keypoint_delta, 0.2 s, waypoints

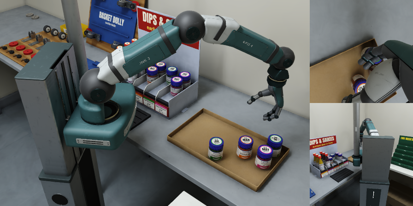R 377 779 1031, -61 77 19, 72 64 -26, 71, tips 15 4 124, 23 90 126, 7 90 125. Base. Camera 963, -2 58 81, 100 3 0

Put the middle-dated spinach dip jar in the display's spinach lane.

R566534473501514398506502467t500500500i501501500m500500500 B500500500
